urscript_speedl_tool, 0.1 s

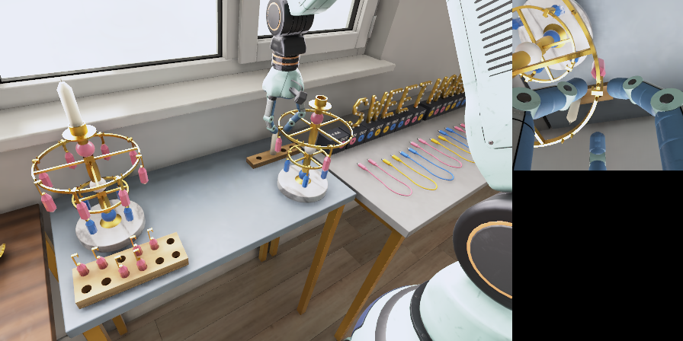R 86 362 648, 4 100 1, -98 4 18, 49, tips 0 -20 147, 16 9 147, -51 30 147. Base. Camera 574, 4 62 78, 100 -7 0

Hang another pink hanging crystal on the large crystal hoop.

speedl(in_tool([-0.001, -0.001, -0.025, 0.00, 0.00, 0.00]), a=5)
rq_move(166)
set_thumb([0.000, 0.000, 0.000])
set_index([0.000, 0.000, 0.000])
set_middle([0.000, 0.000, 0.000])
set_base([0.000, 0.000, 0.00])
